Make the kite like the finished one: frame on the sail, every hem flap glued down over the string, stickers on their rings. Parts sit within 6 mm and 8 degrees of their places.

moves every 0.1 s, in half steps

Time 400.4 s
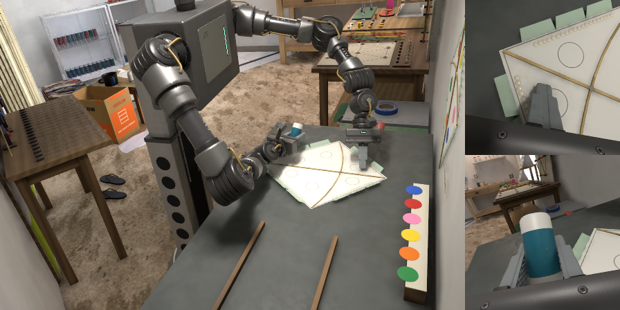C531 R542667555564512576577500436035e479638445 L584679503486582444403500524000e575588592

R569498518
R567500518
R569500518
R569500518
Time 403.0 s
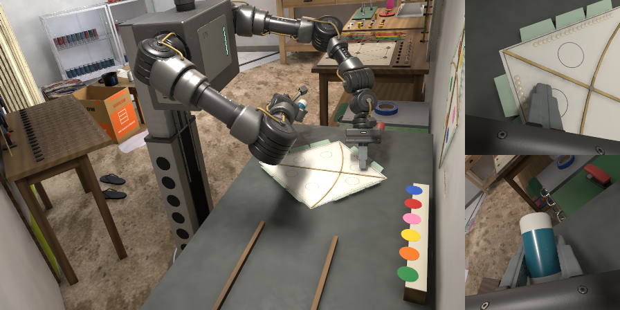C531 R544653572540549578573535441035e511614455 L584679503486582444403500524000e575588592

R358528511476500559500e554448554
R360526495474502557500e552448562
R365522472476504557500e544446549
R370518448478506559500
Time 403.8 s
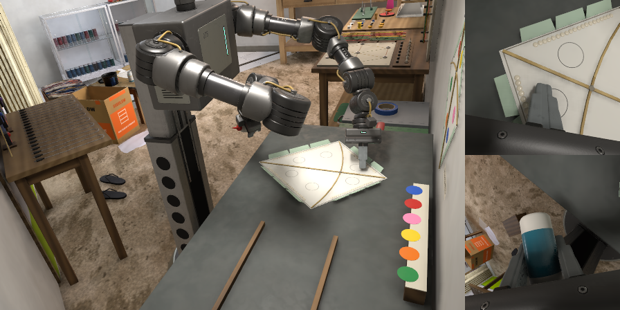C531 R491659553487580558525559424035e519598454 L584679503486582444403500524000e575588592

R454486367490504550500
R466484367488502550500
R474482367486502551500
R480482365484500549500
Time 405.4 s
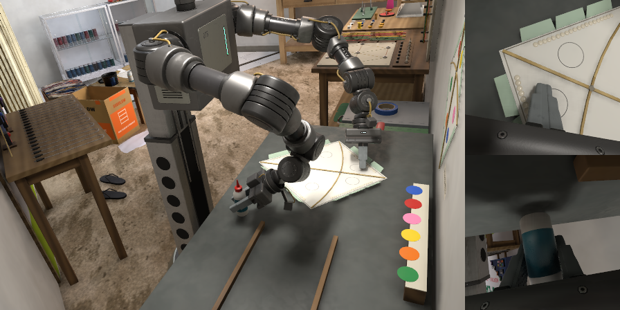C531 R476671462416553510488501401035e510582431 L584679503486582444403500524000e575588592

R502522498
hold
hold
R500500498500500500500
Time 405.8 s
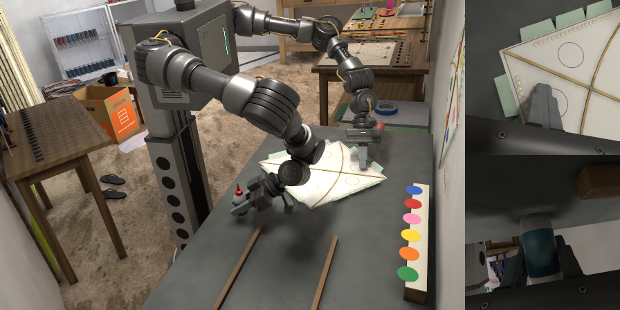C531 R476673461415553509489500401035e510584433 L584679503486582444403500524000e575588592

hold
hold
hold
R502500502500500500533
hold
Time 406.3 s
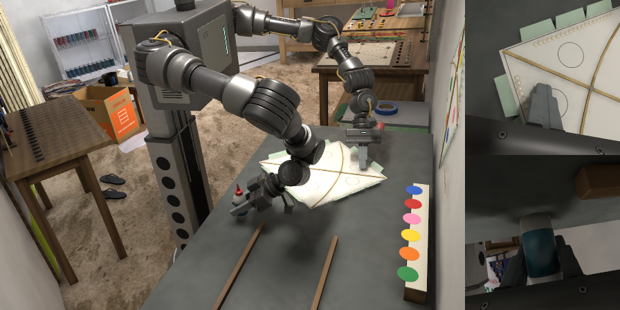C531 R476673461415553509489500401035e510584432 L584679503486582444403500524000e575588592

hold
hold
hold
hold
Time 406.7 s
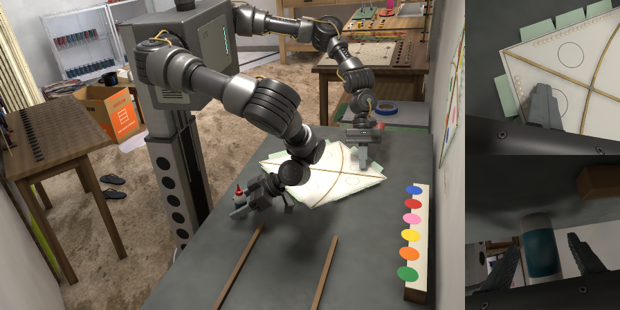C531 R476673461415553509489500401068e510584433 L584679503486582444403500524000e575588592

hold
hold
R514482498500500496500
R530460497500502492500
R548438496497502478500
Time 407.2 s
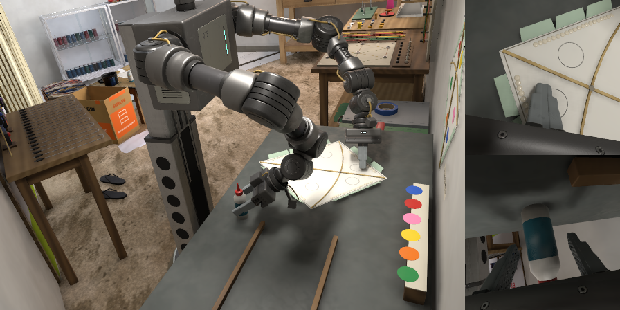C531 R479670461417555510489500401068e510580431 L584679503486582444403500524000e575588592

R558426494497500464500
R574416494494498448500
R584418499494494438500
R589454519498484432500
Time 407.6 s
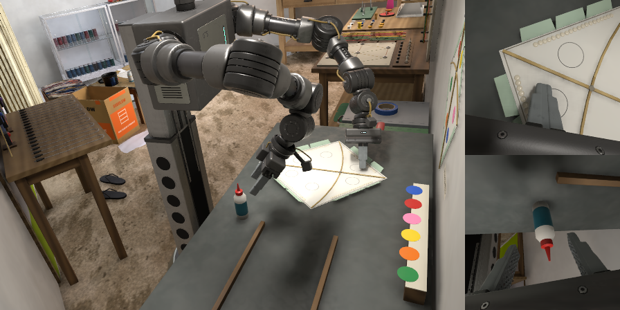C531 R496652460445583505492500400068e502558422 L584679503486582444403500524000e575588592

R583500543502470432503e496462502
R572540570506456438500e529506527
R557560588506446444505e554536548
R543566591508446454500e554556548
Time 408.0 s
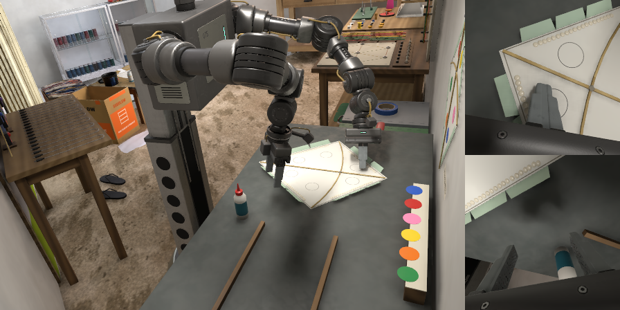C531 R508658472480598497519501402074e506556426 L584679503486582444403500524000e575588592

R537562583511450460500e543564543
R524566551509468476500e523566525 Le500504498
R509566522504486490500e508566512
R500546504502496498500e500542504
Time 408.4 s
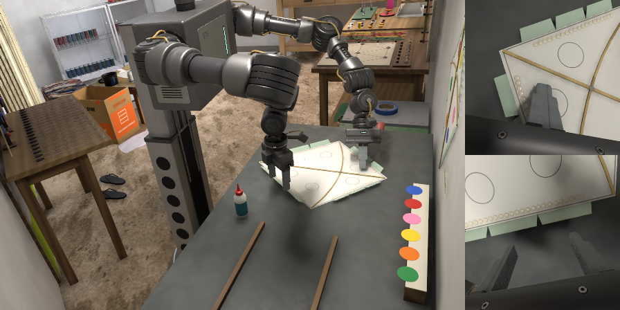C531 R514671484499600500542500409074e512569433 L584679503486582444403500524000e575588592

Re498516498
hold
hold
hold
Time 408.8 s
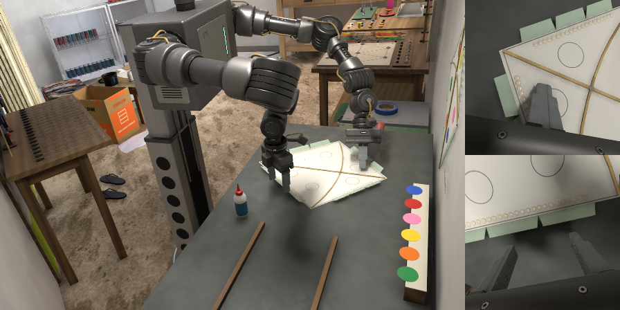C531 R513673484500600500542500409074e512571432 L584679503486582444403500524000e575588592

R502516500
R502530500
R500536500
R502532500
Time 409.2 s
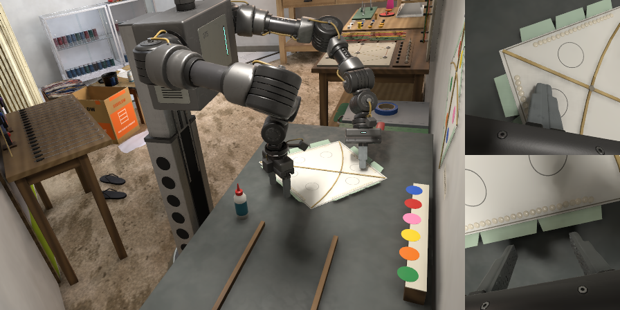C531 R513679484499600500542501409074e512575433 L584679503486582444403500524000e575588592

R508518504
R512504508
R518492509
R522486509
